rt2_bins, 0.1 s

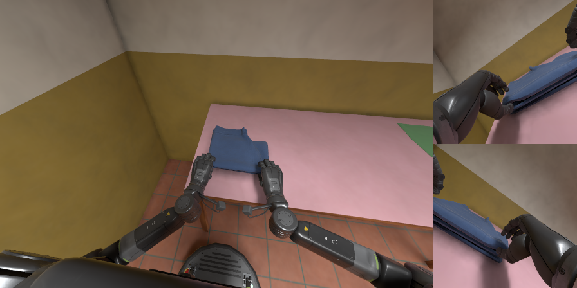R 441 -122 890, 74 11 -66, 66 5 75, 29, tips 15 25 124, 21 69 125, 4 69 125, -13 70 121, -28 72 110. L 441 89 888, 74 -10 -67, -67 4 -74, 30, tips 15 -24 124, 21 -69 125, 4 -69 125, -13 -69 121, -28 -71 109. Base. Head 9 46. Camera 79 11 1419, 68 10 -73, 15 -99 0

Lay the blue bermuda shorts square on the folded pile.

0 122 126 130 128 132 128 177 128 128 128 128 128 128 128 128 128 128 128 128 128 128 128 122 129 130 127 131 128 177 128 128 128 128 128 128 128 128 128 128 128 128 128 128 128 128 128 128 128 128
